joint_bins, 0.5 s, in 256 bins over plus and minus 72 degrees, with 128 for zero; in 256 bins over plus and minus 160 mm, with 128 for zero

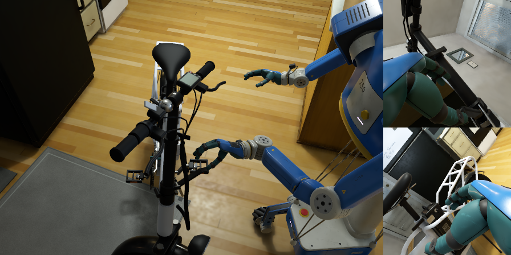R joints -39 46 -7 88 -126 -34 -87, 337 -516 788, 91 41 -5, 39 -90 -20, 80, tips 15 -1 125, 21 94 126, 4 94 125. L joints 30 9 -63 77 -73 -82 88, 615 4 888, 84 36 -40, -45 4 -89, 70, tips 15 -3 125, 21 -89 126, 4 -85 126. Torso joints 636. Base. Camera 696 763 1905, -4 -67 -74, -100 7 -1

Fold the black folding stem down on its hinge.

128 128 128 128 128 128 128 214 128 128 128 128 128 128 128 128 128 122 130 138 168 160 133 99 251 127 126 129 128 128 128 128 124 127 127 128 128 128
